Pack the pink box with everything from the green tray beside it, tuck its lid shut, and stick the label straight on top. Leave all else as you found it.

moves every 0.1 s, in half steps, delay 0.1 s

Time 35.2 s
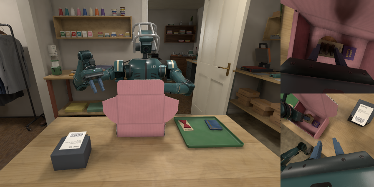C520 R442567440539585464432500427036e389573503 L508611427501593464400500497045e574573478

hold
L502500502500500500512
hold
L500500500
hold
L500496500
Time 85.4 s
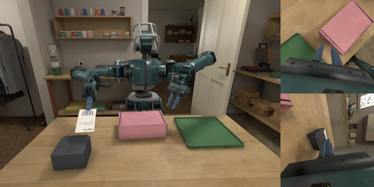C520 R440576402509545411505411455000e385555508 L538586430458585467438500579026e613529502

R596506551502500500500 L500498500
R594506552
R594506552502500502500
R596506551
R596506551502502500500e556490443
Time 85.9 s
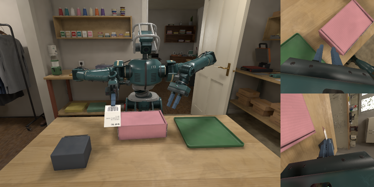C520 R466577417509546412505411454000e392554498 L538586430458585467438500579026e613529502

R594508552e566490442
R594506552e574492443
R590506550502500502500e578494447
R577504542e574490457
R558502532e557496469
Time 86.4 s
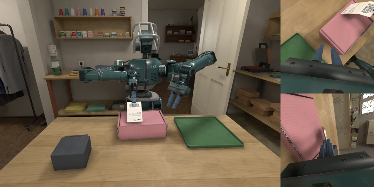C520 R492579430508547412504412453000e410552483 L538586430458585467438500579026e613528502

R530502517e530502484
Re512498497
R502502500
hold
R500502502 L496498498
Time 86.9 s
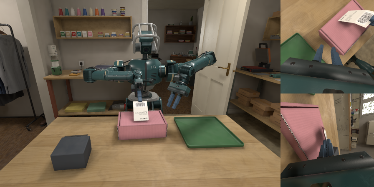C520 R498579433508547412504412453000e418552479 L538586430458585467438500579026e613529502

R498526502 L477500491
R498552504 L452500483500498500500
R499560506 L431502476500496500500e443482462
R499552510 L416502471
R499544512 L410500470500498500500
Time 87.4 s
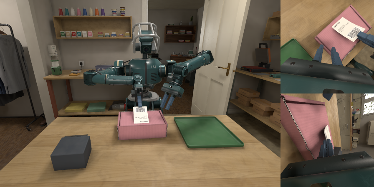C520 R498589435508547412504412453000e418556478 L527586426459585467437500578026e606527496

R497538510 L408502470500496500500
R499522506 L410514474
L415526479
L428536486
L443542492
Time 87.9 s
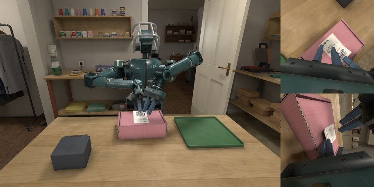C520 R497595436508546412505411454000e419560478 L503590420460585466436500577026e584528485

R500502502 L467540496
L490534499
L500520500
hold
hold
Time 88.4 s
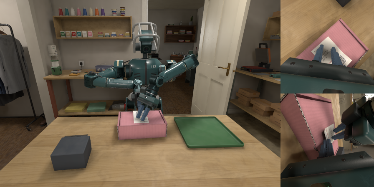C520 R497595436508546412505411454000e419560478 L497597419459585466436500577026e577532482

R500502502504500500513
hold
hold
hold
R499502510
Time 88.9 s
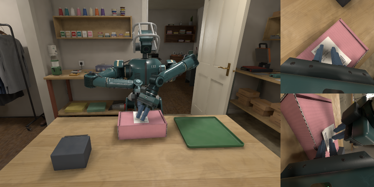C520 R497595436508547412504412453012e419560478 L497597419459585465436501577026e577532482

R497502525
R492498533
R483492530
R466480520
R445466510
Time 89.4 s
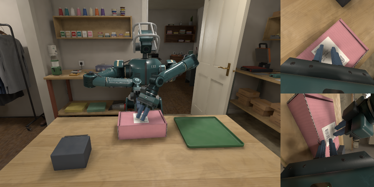C520 R495594443509548412504412453013e417560479 L497597419459585465436500577026e577532482

R438462505 L502498500
R446466504 L502484500
R464478502 L500474514e503474512
R484490500 L496480539
L494494557
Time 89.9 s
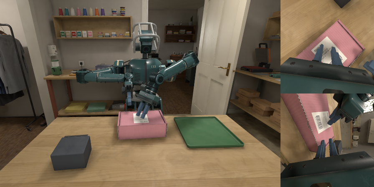C520 R482586444508548413504412452013e403556488 L497594421460585466436500577026e577530483

L493506563
L494516551
R500500500 L497526525500500500500
L499526506
L500514500500500500500
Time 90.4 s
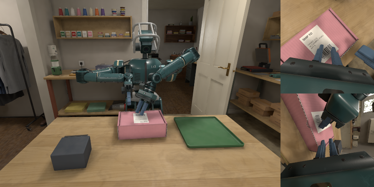C520 R482586444508548413504412452013e402556488 L496598433460585466436500577026e578523487

hold
hold
R492498497505506493540 L506480501
R481496492510510485540 L515454504502498500540
R475492489516514478540 L541440507498490502540
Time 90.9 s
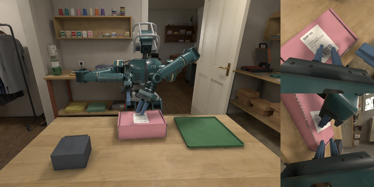C520 R480586444507550414500413450022e402556488 L496595433460585465435500576026e579522487

R471490489519516474540 L568448510498482502540
R471490489521516473535 L588460512498478502533
R468492488521516473500 L596468513496476502500e561460557
R468490488519516472500 L598472515496474502500e561466559
R468490488519516472500 L599472517498472502500e574494552
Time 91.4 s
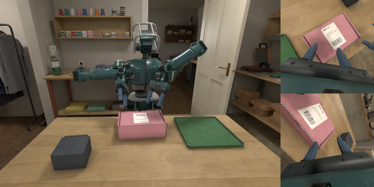C520 R472584440509563423472427437067e394556495 L517583436465583456422500563068e593513498

R470490487521516473500 L598474515498472502500e586522547
R470490487521518473500 L596476513498474500500e583534543
R471490489521518473500 L580480513498480500500e567532539
R471490489521516473500 L559484509498484500500e546520531
R470490487519516474500 L532492502e522508518
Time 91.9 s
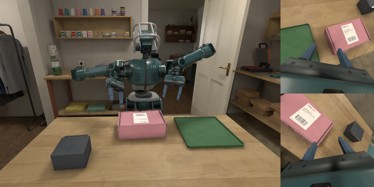C520 R464581437516574434445451432070e388555502 L541577440474581447410500544070e614517512

R470490487519516474500 L510498501
R470488487521516473500
R470488487521518471500
R472488487519518472500
R473490489519516474500
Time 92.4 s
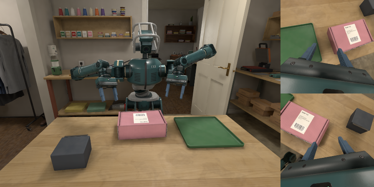C520 R456578434526580446425481436070e385556507 L544576441475581447409500542070e617518514

R477490491518512480500
R483492492512510485500
R491496495507506491500
hold
R500500500
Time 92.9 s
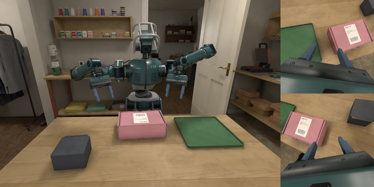C520 R451576432534581453418501442070e384556509 L544576441475581447409500542070e617518514

hold
hold
hold
hold
hold
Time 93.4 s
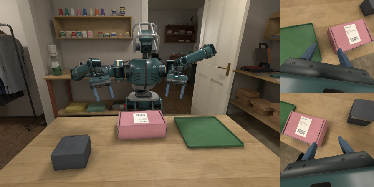C520 R451576432534581453418500442070e384556509 L544576441475581447409500542070e617518514

hold
hold
hold
hold
hold
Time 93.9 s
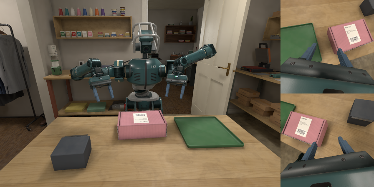C520 R451576432534581453418500442070e384556509 L544576441475581447409500542070e617518514

done
